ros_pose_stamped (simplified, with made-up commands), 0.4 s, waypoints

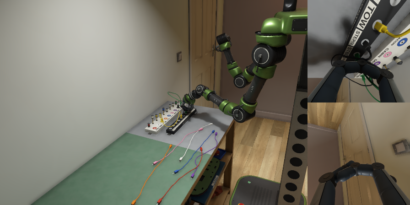R 539 -508 1213, 57 -63 -53, 78 62 9, 0, tips 0 -17 145, 12 -21 97, -12 20 147. L 632 -11 858, 34 -27 -90, 89 40 22, 0, tips 0 9 145, 12 21 97, -12 -7 145. Base. Camera -52 1500 1624, 50 -78 -39, -85 -52 -7
right_pose: {position: {x: 0.5386, y: -0.5076, z: 1.2134}, orientation: {x: 0.400, y: 0.779, z: -0.172, w: 0.451}}
right_gripper: {position: 0.0000}
right_thumb: {thumb_x: 0.0000, thumb_y: -0.0175, thumb_z: 0.1452}
right_index: {index_x: 0.0115, index_y: -0.0213, index_z: 0.0970}
right_middle: {middle_x: -0.0115, middle_y: 0.0197, middle_z: 0.1466}
left_pose: {position: {x: 0.6317, y: -0.0113, z: 0.8583}, orientation: {x: 0.548, y: 0.806, z: -0.016, w: 0.223}}
left_gripper: {position: 0.0000}
left_thumb: {thumb_x: 0.0000, thumb_y: 0.0086, thumb_z: 0.1455}
left_index: {index_x: 0.0115, index_y: 0.0211, index_z: 0.0974}
left_middle: {middle_x: -0.0115, middle_y: -0.0073, middle_z: 0.1451}
base: {forward: 0.0000, left: 0.0000, turn_left: 0.000}

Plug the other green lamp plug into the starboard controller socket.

right_pose: {position: {x: 0.5388, y: -0.5077, z: 1.2128}, orientation: {x: 0.400, y: 0.779, z: -0.172, w: 0.451}}
right_thumb: {thumb_x: 0.0000, thumb_y: -0.0174, thumb_z: 0.1449}
right_index: {index_x: 0.0115, index_y: -0.0212, index_z: 0.0970}
right_middle: {middle_x: -0.0115, middle_y: 0.0194, middle_z: 0.1461}
left_pose: {position: {x: 0.6321, y: -0.0119, z: 0.8599}, orientation: {x: 0.548, y: 0.806, z: -0.016, w: 0.224}}
left_thumb: {thumb_x: 0.0000, thumb_y: 0.0133, thumb_z: 0.1399}
left_index: {index_x: 0.0115, index_y: 0.0214, index_z: 0.0978}
left_middle: {middle_x: -0.0115, middle_y: -0.0103, middle_z: 0.1429}
base: {forward: -0.0001, left: 0.0001, turn_left: 0.000}
